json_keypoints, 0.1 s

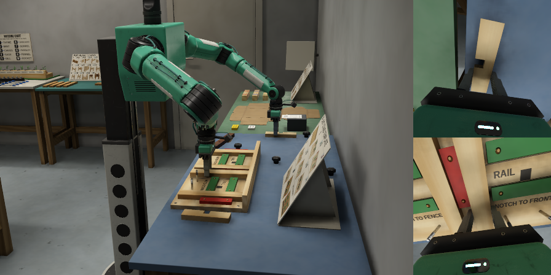R 297 -176 40, 0 0 -100, 0 -100 0, 41. L 543 465 26, 0 -1 -100, -5 -100 1, 41. Base. Camera 616 -1826 681, -18 94 -29, 98 18 -3
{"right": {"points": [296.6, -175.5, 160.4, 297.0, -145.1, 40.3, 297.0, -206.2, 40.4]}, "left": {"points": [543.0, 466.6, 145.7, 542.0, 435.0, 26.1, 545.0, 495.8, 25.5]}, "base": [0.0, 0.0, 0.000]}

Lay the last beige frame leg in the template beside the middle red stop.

{"right": {"points": [297.2, -174.8, 156.4, 297.8, -151.0, 36.4, 297.8, -199.0, 36.4]}, "left": {"points": [542.8, 466.4, 146.1, 542.2, 441.2, 26.4, 544.5, 489.2, 25.9]}}
